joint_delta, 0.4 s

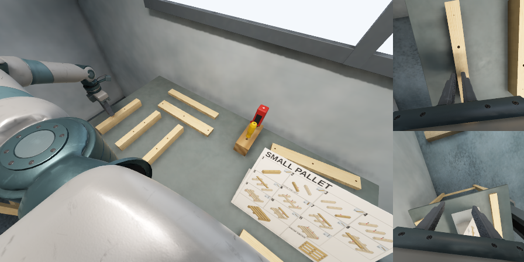R joints 109 89 -107 117 -89 91 -39, 422 -545 277, 0 0 -100, -91 40 0, 76. L joints 88 96 -123 74 102 -56 -25, 294 813 71, 0 0 -100, 0 -100 0, 16. Torso joints 770. Base. Head 37 54. Camera 108 39 726, 47 36 -81, 60 -80 0

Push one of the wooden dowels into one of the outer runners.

R501499501500501502501500 L503516527535462478533501 T499 B500500500 E501500
